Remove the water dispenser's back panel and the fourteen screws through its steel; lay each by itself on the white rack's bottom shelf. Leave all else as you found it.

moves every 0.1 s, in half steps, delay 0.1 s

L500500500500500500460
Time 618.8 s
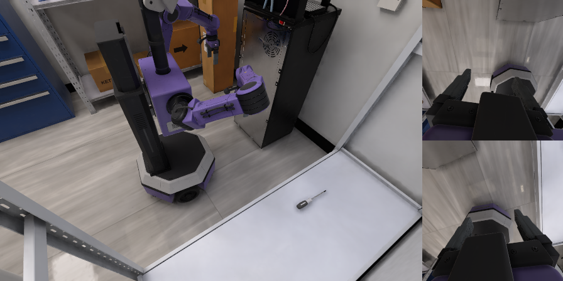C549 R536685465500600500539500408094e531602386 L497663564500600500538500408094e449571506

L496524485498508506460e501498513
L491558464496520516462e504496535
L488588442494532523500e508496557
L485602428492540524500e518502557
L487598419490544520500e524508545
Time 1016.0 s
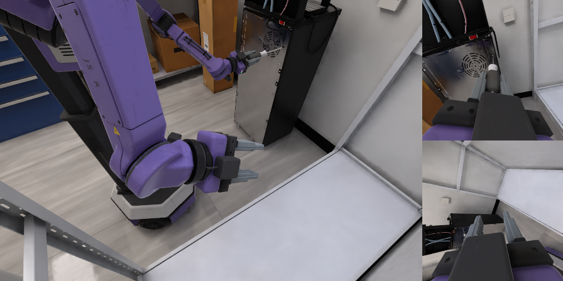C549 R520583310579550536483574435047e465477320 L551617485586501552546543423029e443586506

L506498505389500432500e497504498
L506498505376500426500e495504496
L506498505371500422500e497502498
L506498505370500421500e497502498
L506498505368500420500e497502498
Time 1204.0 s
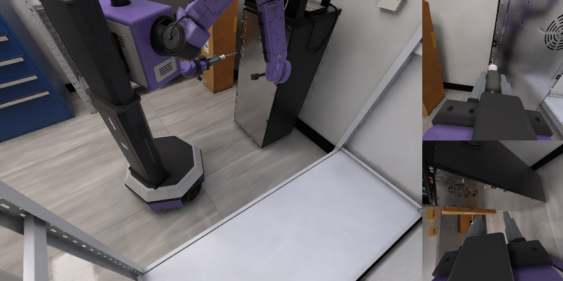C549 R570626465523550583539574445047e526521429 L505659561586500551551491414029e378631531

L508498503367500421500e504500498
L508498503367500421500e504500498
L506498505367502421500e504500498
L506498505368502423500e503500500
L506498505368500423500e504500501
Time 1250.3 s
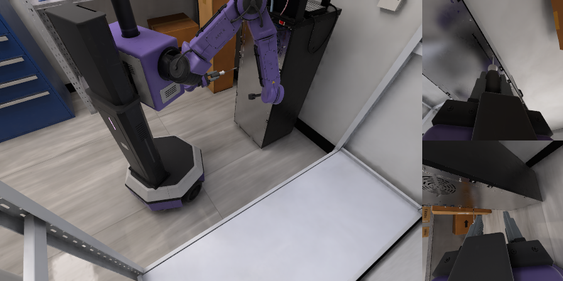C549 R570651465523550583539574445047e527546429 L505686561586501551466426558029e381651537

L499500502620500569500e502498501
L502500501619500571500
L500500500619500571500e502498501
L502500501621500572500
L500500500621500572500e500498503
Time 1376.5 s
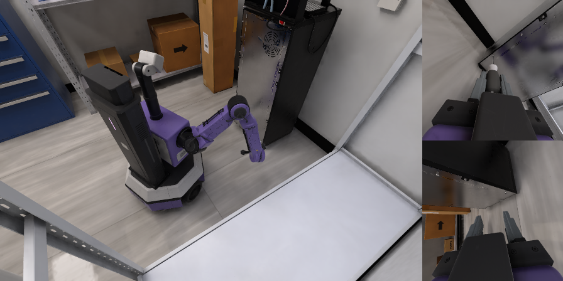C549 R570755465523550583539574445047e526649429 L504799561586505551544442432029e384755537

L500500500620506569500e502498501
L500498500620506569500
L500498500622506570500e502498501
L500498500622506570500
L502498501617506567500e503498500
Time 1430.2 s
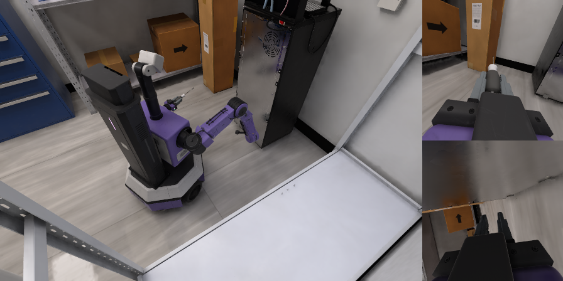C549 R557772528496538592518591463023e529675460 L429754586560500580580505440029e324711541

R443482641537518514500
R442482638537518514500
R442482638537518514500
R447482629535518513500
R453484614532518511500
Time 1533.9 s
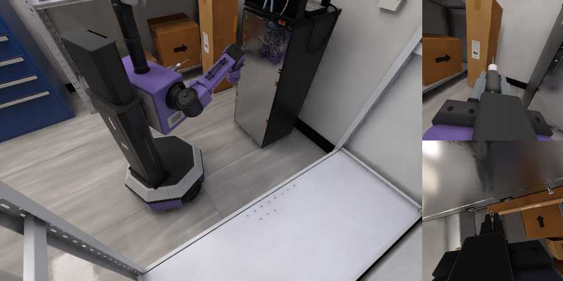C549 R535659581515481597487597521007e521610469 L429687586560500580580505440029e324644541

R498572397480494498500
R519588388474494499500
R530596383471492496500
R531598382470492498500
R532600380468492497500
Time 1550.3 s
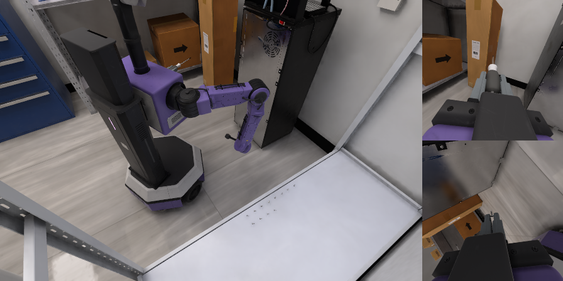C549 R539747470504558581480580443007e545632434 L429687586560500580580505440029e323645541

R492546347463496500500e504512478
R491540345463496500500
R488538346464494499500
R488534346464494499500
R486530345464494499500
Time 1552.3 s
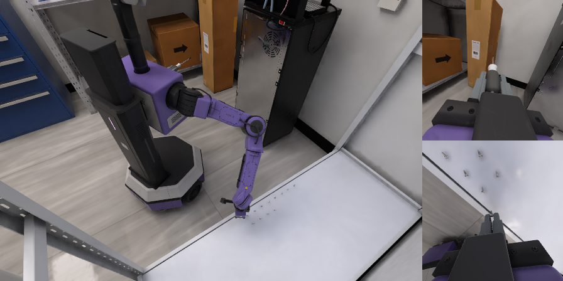C549 R529776352500600503494503400007e540659407 L429687586560500580580505440029e324644541

R498558499
R499536502
hold
hold
hold
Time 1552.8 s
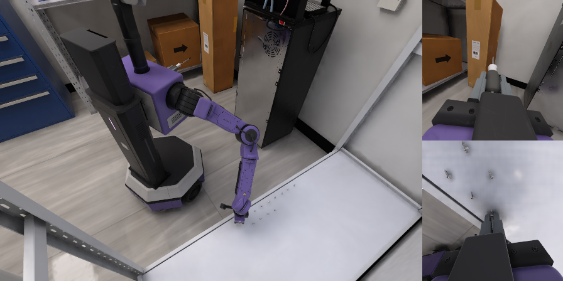C549 R529786351500600501493501400007e536668406 L429687586560500580580505440029e324644541

R500502500
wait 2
R500500500500500500516 L532522479500506500500
R500496500 L564546455500514500500
R500482500 L593566436500520500500
R500462500 L602574430500522500500e558604505
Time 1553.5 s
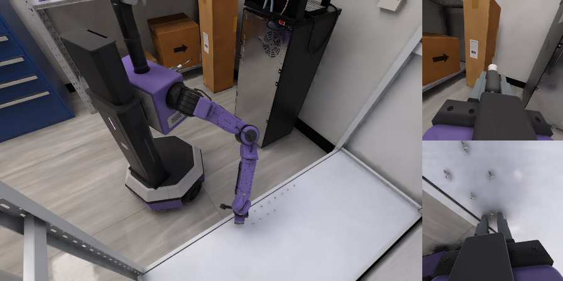C549 R529786351500600501493501400023e535669406 L433689583562500579579505438029e326648542

R500436500 L604576427499522502500e563602498
R500414500 L605576426499522502500e566598493
R500398500500500500500 L605576426499522502500e571592490
R500396500 L605576426500522500500
R499422502 L604578424500522500500
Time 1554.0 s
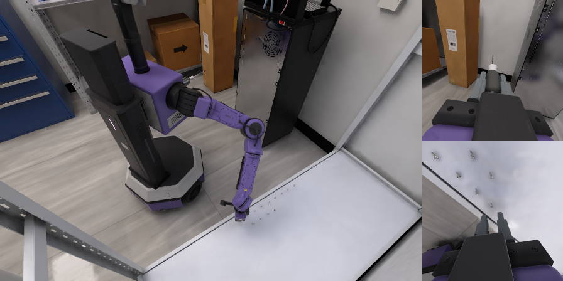C549 R529774351500600500494500400023e541658407 L453704570572500569569505428029e338668542

R500454500 L604576424499524502500
L605576423499524502500e586566480
L607574429499522502500e589560475
R500498500 L613566449499520502500e598552477
L621554476499516502500e605540484
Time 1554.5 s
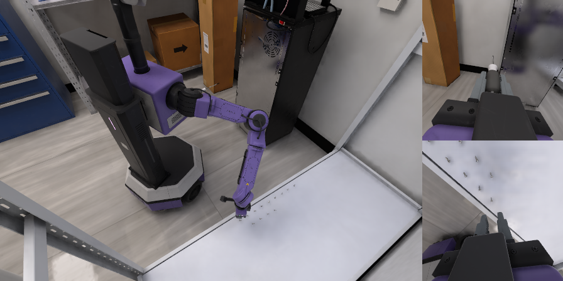C549 R529764351500600500494500400023e544652410 L474720555582500557557505418029e355683539

L617534508e603524493
L604516530500506500500e593512498
L571504531
hold
L515500511
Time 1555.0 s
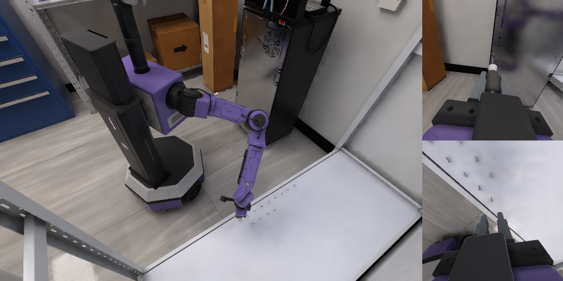C549 R529764351500600500494500400023e544651410 L496727555586500551551505414029e374688537

hold
hold
hold
L500498500500500500500
L505500504
L513502507e519488514
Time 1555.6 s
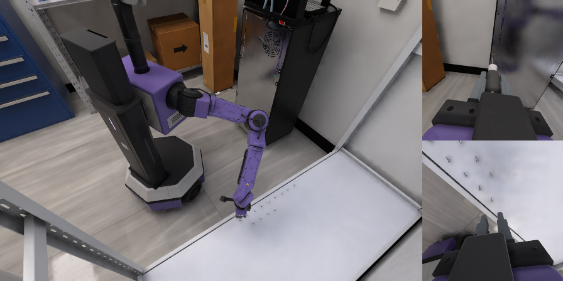C549 R529764351500600500494500400023e544651410 L497727556586501551551505414029e376688537

L517502510e529484518
L515500511e524484518
hold
hold
hold
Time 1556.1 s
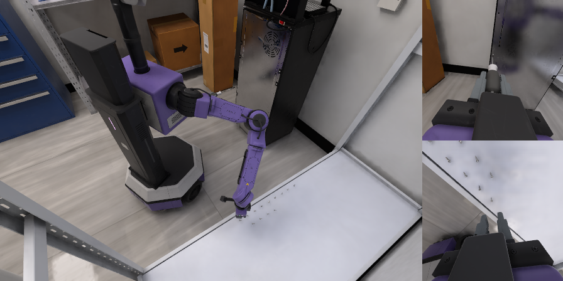C549 R529764351500600500494500400023e544651410 L500727558586501551551505414029e380686539

L500500500
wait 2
L509500504
L521500512
L527498514
L525498513
L519498511
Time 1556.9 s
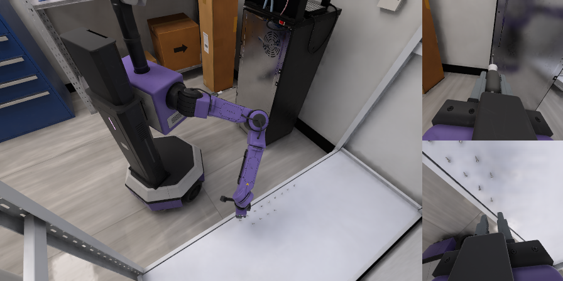C549 R529764351500600500494500400023e544651410 L502727559586501551551505414029e382686539

L513500507
L508500506
L506500505
hold
hold
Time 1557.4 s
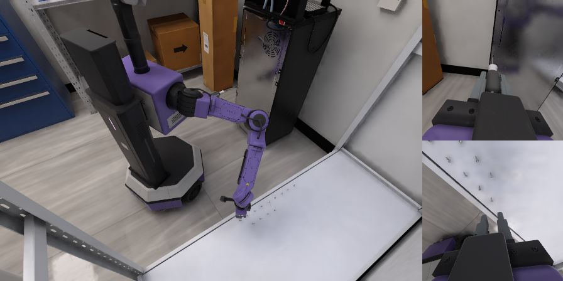C549 R529764351500600500494500400023e544651410 L505727561586501551551505414029e385685539

hold
L503498502
L505498504494500495500
L506498505462500478500
L505498504430500460500e502502497
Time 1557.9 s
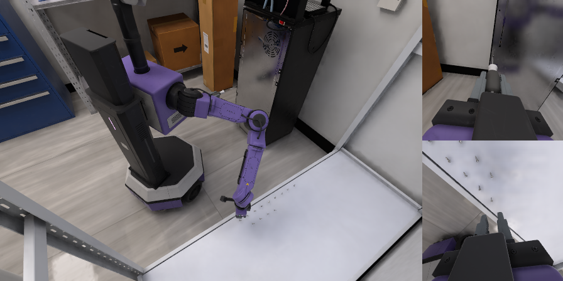C549 R529764351500600500494500400023e544651410 L506727561586501551551503414029e386685539

L505498504433500459500
hold
hold
hold
L505498504497500498500
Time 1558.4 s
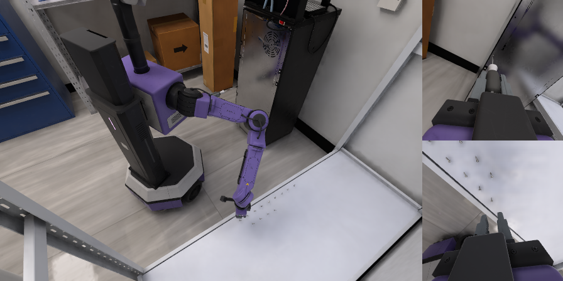C549 R529764351500600500494500400023e544651410 L506727561586501551548467419029e385686539

hold
hold
L506498505460500476500
L506498505422500454500e505502496
L509498504391500436500e505504496
L508496503378498430500e505504494
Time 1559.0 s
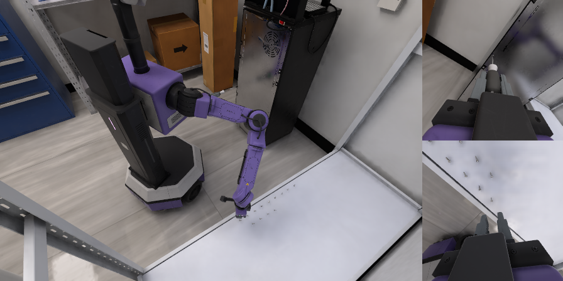C549 R529764351500600500494500400023e544651410 L506727561586500550544450425029e385686539

L508496503373498426500e505504496
L506498505372500425500e505502496
L505498506372500425500e504502498
L505498506372500425500e505502496
L506498505372500425500e505502496
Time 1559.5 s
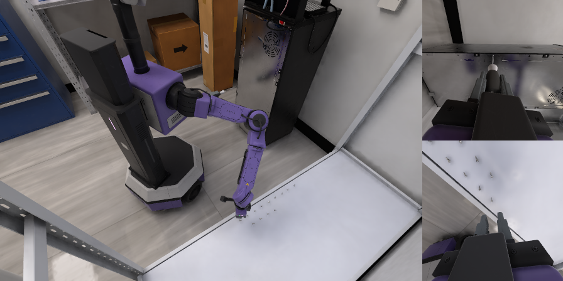C549 R529764351500600500494500400023e544651410 L506727561586500550504400493029e385686538

L506498505372498425500e505502496
L506498505371498427500e505502496
L506498505371500427500e504502498
L506500505372500425500e504502495
L506500505372500425500e505502496
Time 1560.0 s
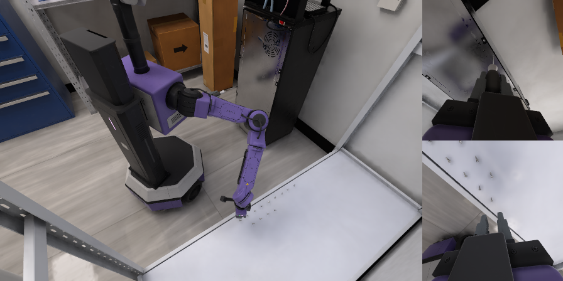C549 R529764351500600500494500400023e544651410 L506727561586499551459440569029e385687538

L506498505371500427500e504500498
L506498505371500427500e504500501
L506498505371500427500e506500499
L505500504380500431500e504500498
L502500501418500453500
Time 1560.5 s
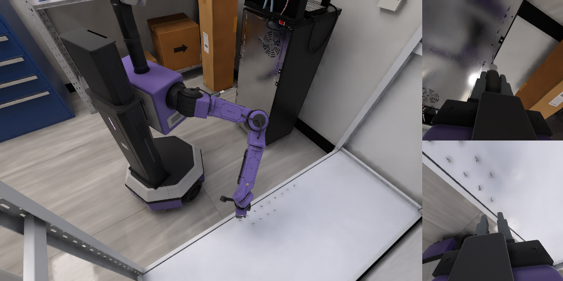C549 R529764351500600500494500400023e544651410 L506727561586499551452535581029e385687537

L497500498464500479500
L497500498503500502500
L498500499530500517500
L500500497560500536500e500500500
L500498500589500551500
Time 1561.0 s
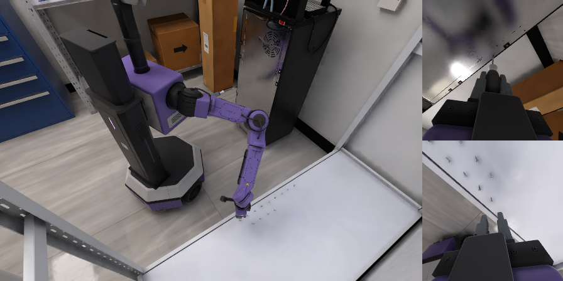C549 R529764350500600500493500400023e544651410 L505727561586499551460562567029e385687537

L501498498608500563500e497502500
L500500500614500567500
L500500500617500570500
L500500500620500569500e499498502
L500500500622500570500
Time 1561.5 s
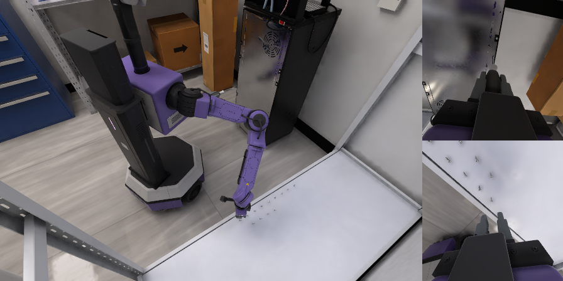C549 R529764350500600500494500400023e544651410 L505727561586499551449488585029e384687538

L500500500622500570500e498500499
L500500500620500569500
L500498500620500569500
L500500500620500569500e499498502
L500500500619500571500
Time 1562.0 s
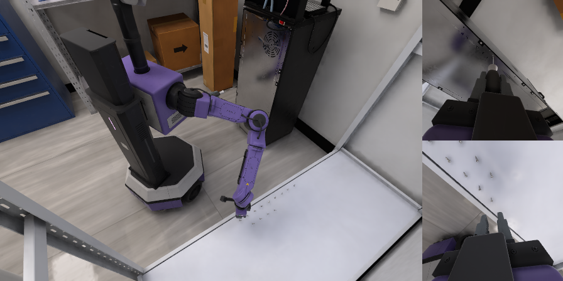C549 R529764351500600500494500400023e544651410 L505727561586499550476412541029e384687538

L500500500620500569500e498502499
L500498500622500570500
L500500500622500570500
L500498500622500570500e502498501
L500498500620500569500
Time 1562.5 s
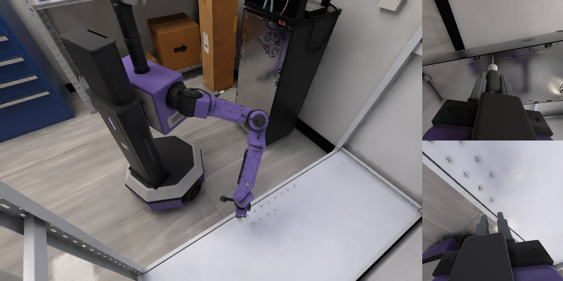C549 R529764351500600500494500400023e544651410 L505727561586500550523411461029e384686539

L500498500620500569500e500500500
L500500500620500569500
L500500500622500570500e502500501
L500500500622500570500
L500498500622500570500e503498500
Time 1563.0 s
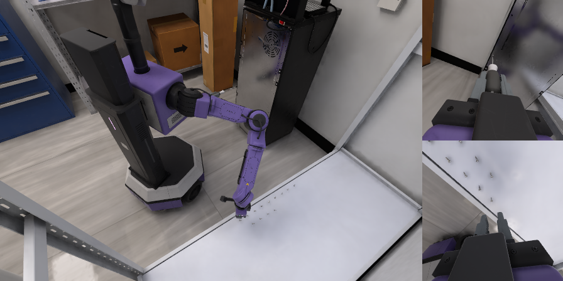C549 R529764351500600500494500400023e544651410 L505727561586501551551485415029e385686539

L500498500620500569500
L502498501617500567500e503498500
L503498502596500555500
L506498505570500540500
L506498505540500524500
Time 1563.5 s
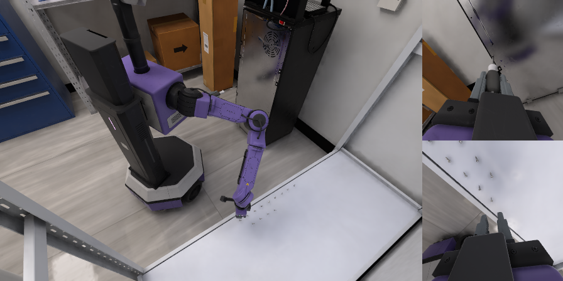C549 R529764351500600500494500400023e544651410 L505727561586500552537570439029e385685539

hold
hold
hold
hold
hold
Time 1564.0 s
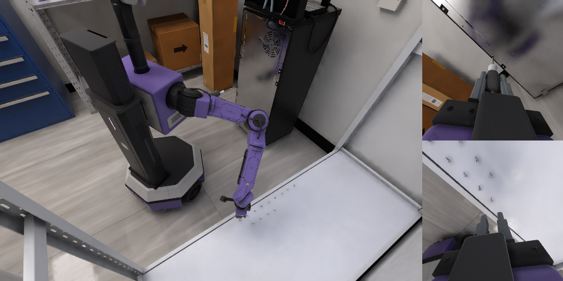C549 R529764351500600500494500400023e544651410 L506727561586501552528583452029e386685539

L505500504460500476500
L505500504421500453500e502504497
L508500503389500432500
L508498503376500426500e502504494
L506498505370502424500e501502496
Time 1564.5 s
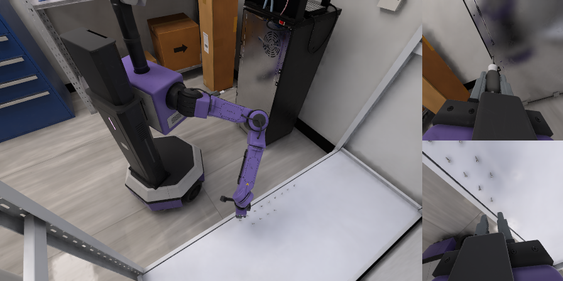C549 R529764351500600500494500400023e544651410 L506727561586500552545550426029e386685539

L506496505368502423500e500502497
L506498505367500421500e501502498
L508496503367500421500e502502497
L506496505367500421500e502502497
L506498505368500423500e502502497
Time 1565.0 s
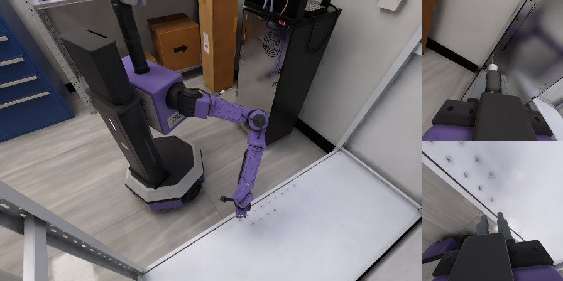C549 R529764351500600500494500400023e544651410 L506727561586501551545452425029e385686539

L506498505368500423500e504502498
L506498505368500423500e504500498
L506498505367500421500e504500498
L506498505367500421500e505500496
L506498505367500421500e505502496
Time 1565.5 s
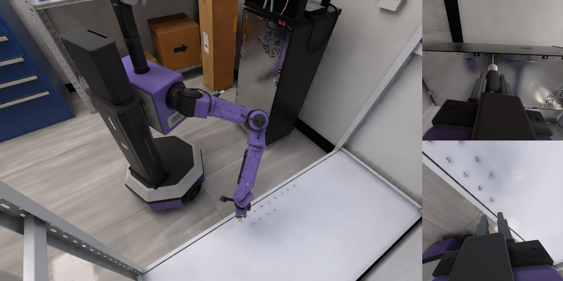C549 R529764351500600500494500400023e544651410 L506727561586500550502400496029e385687538

L506498505366500423500e504500498
L506498505366500423500e504500498
L506498505366500423500e504500498
L506498505367500424500e504502498
L506498505367500424500e504502498
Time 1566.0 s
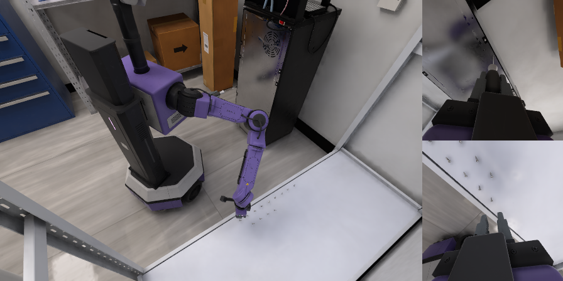C549 R529764351500600500494500400023e544651410 L505727561586499551457445572029e385687538

L506498505367500424500e504500498
L506500505366500423500e504500498
L506500505366500423500e504500498
L505500504375500427500e504500498
L502500501413500450500
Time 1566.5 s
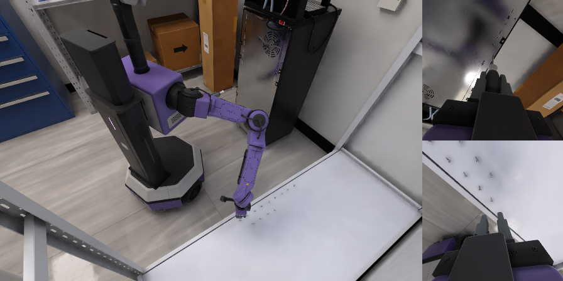C549 R529764351500600500494500400023e544651410 L505727561586499551454543578029e385687537

L498500499460500476500
L497498498502500501500
L498498499530500517500
L498498499559500535500e497500500
L500500500587500550500
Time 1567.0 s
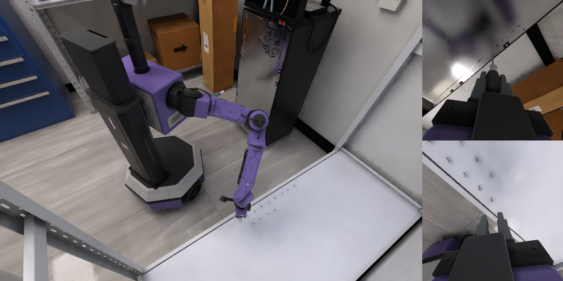C549 R529764350500600500493500400023e544651410 L505727561586499552459559569029e384687537

L500500500606500562500e498502499
L500500500617500567500
L500500500620500569500
L500500500620500569500e499498502
L500500500620500569500
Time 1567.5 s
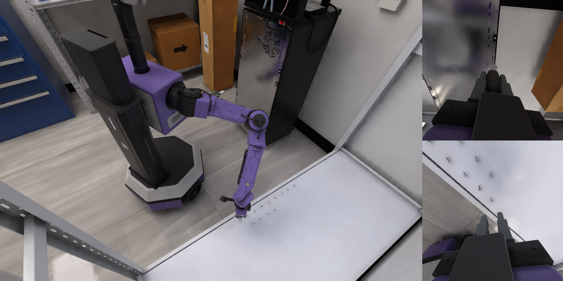C549 R529764351500600500494500400023e544651410 L505727561586499551450479584029e384687538

L500500500622500570500e498500499
L500498500622500570500
L500498500622500570500e497500500
L500498500620500569500
L500500500620500569500
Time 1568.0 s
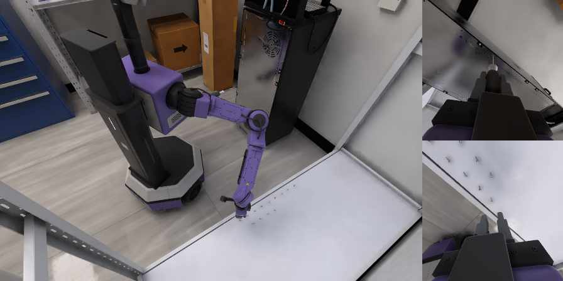C549 R529764351500600500494500400023e544651410 L505727561587500550480408533029e384687538

L500500500620500569500e499500502
L500500500620500569500
L500500500620500569500
L500498500622500570500e500500500
L500498500622500570500
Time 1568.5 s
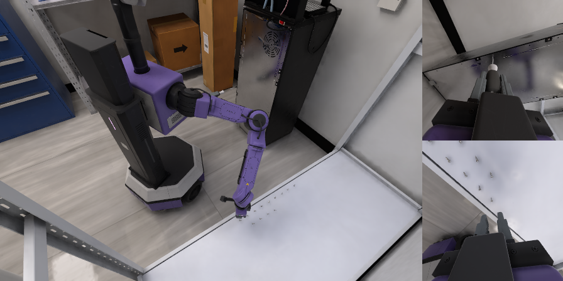C549 R529764351500600500494500400023e544651410 L505727561586500550527415454029e384686538

L500498500622500570500
L500500500620500569500e502498501
L500500500620500569500
L500500500620500569500e501500498
L502498501622500570500
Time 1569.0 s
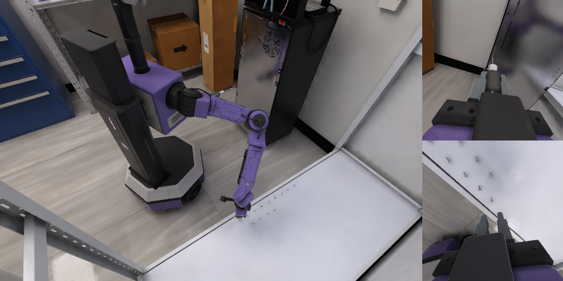C549 R529764351500600500494500400023e544651410 L505727561586501551551495414029e384686539

L500498500622500570500
L502498501617500567500e504500501
L503500502596500555500
L506500505570500540500
L506498502540500524500
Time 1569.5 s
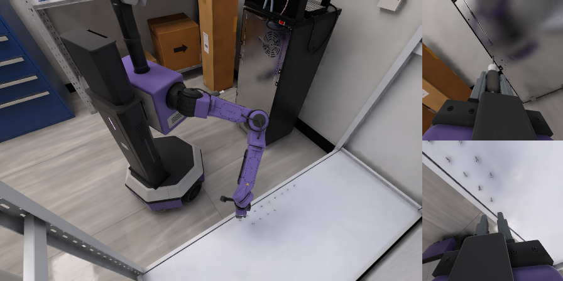C549 R529764351500600500494500400023e544651410 L505727561586500552534574442029e385686539

L503498502519500511500
hold
hold
hold
hold
L505498504460500476500
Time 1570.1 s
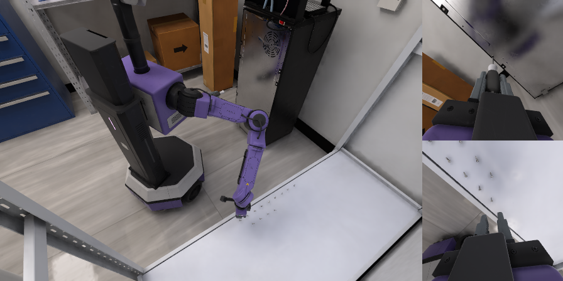C549 R529764351500600500494500400023e544651410 L505727561586500552528583452029e385686539

L506498505421502453500e502502497
L508498503387502434500e502504497
L508498503376500426500e501504496
L508498503370500424500e502502497
L506498505368500423500e504500498
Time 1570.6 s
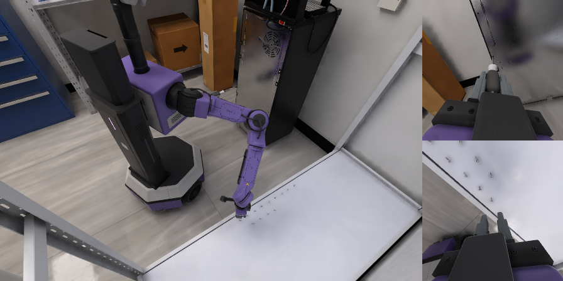C549 R529764351500600500494500400023e544651410 L505727561586501551547541422029e385686539

L506498505367500421500e502500497
L506498505367500421500e504500498
L506498505367500421500e504502498
L506496505368500423500e504502498
L506498505368500423500e504502498
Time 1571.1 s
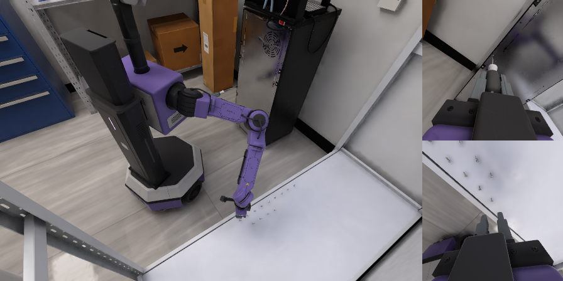C549 R529764351500600500494500400023e544651410 L505727561586500551542443429029e385687538

L506498505368500423500e504500498
L505498506367500421500e504500498
L505498506367500421500e504500498
L505498506366500423500e504500498
L506498505366500423500e504502498
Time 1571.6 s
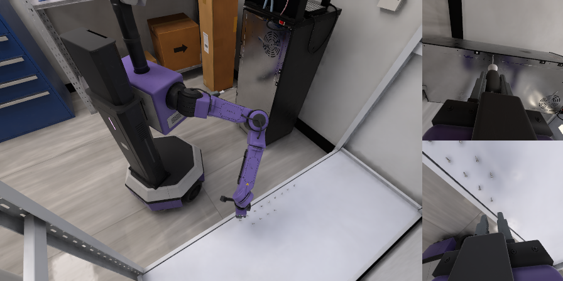C549 R529764351500600500494500400023e544651410 L505727561586500550497400505029e384687538

L506498505366500423500e505502496
L506498505367500424500e505502496
L506498505367500424500e504500498
L506498505367500424500e506500499
L506500505366500423500e506500499
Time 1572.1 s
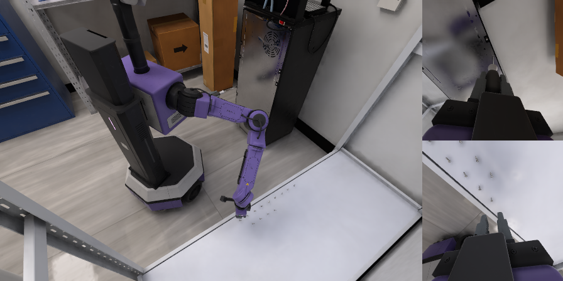C549 R529764351500600500494500400023e544651410 L505727561586499551455454576029e384687537

L506500505366500423500e506502499
L506500505366500423500e504500498
L505500504375500427500e504500498
L502500501415500451500
L498498499460500476500
